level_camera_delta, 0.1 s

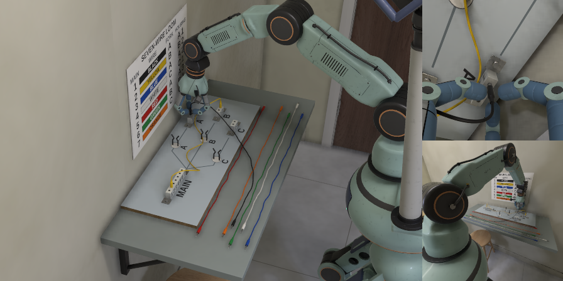R -50 1200 1718, -11 99 4, -94 -12 33, 16, tips 0 -16 133, 14 8 133, -14 8 133. Base. Camera 1254, 1 61 79, 100 -2 0

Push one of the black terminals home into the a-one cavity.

R501497501500499498499t500501499i500500500m500500500
